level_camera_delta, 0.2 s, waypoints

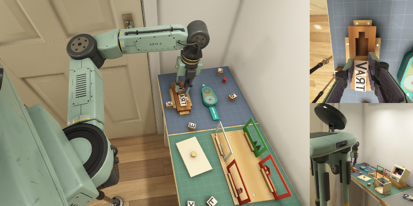R 78 573 498, -14 99 -2, 98 14 11, 25. Camera 635, -5 80 59, 100 6 0

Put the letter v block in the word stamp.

R500503499501500499491
